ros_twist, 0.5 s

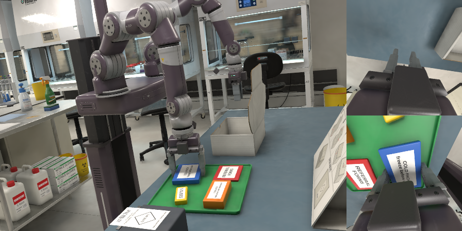R 358 -278 21, -1 1 -100, -97 -23 1, 85. L 390 300 134, 0 0 -100, 1 -100 0, 34. Base. Camera 802 -1218 461, -43 87 -23, 90 41 -14

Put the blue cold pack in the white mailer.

right_twist: {linear: {x: 0.033, y: 0.121, z: 0.164}, angular: {x: -0.01, y: -0.01, z: 0.46}}
right_gripper: {position: 0.080}
left_twist: {linear: {x: 0.000, y: 0.000, z: 0.000}, angular: {x: 0.00, y: 0.00, z: 0.00}}
left_gripper: {position: 0.034}
cmd_vel: {linear: {x: 0.000, y: 0.000}, angular: {z: 0.000}}
